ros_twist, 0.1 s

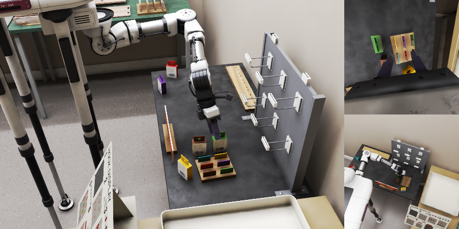R 584 -408 871, 15 -29 -94, -1 -96 29, 49. Base. Camera 211 -1351 1769, 17 76 -62, 97 -26 -5

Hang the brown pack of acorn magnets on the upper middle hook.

twist: {linear: {x: -0.064, y: 0.091, z: -0.011}, angular: {x: 0.50, y: 0.16, z: -0.40}}
gripper: {position: 0.049}
cmd_vel: {linear: {x: 0.000, y: 0.000}, angular: {z: 0.00}}
